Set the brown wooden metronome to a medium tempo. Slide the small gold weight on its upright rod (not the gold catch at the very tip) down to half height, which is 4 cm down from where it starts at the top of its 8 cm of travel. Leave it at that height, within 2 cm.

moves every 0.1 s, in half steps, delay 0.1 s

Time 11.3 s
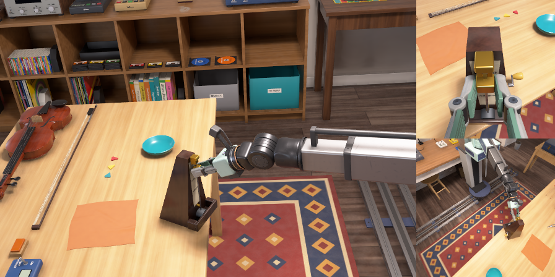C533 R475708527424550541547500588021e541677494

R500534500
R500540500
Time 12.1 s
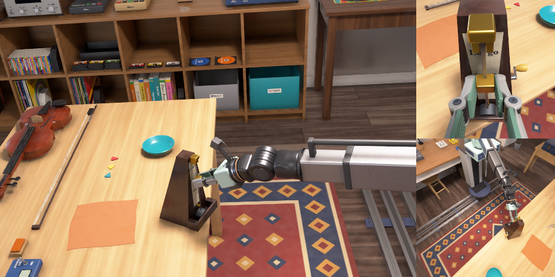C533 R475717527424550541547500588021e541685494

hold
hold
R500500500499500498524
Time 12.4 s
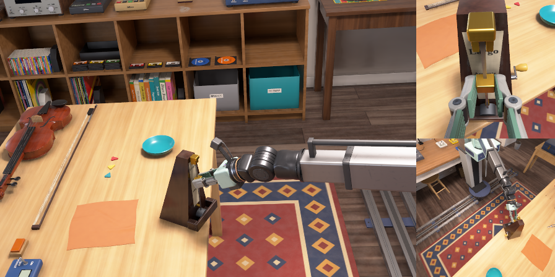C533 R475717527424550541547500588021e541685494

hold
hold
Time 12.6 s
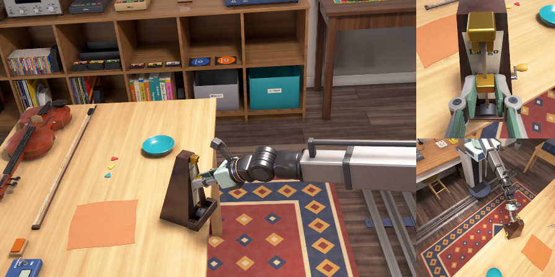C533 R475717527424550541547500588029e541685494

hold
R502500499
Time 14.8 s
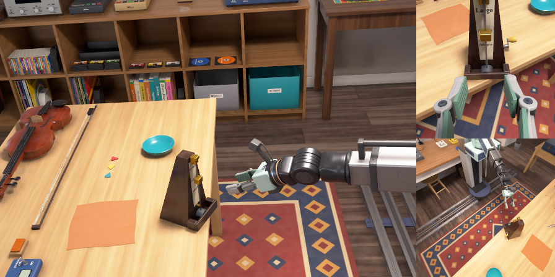C533 R500711513424550541547500588045e567678481

done
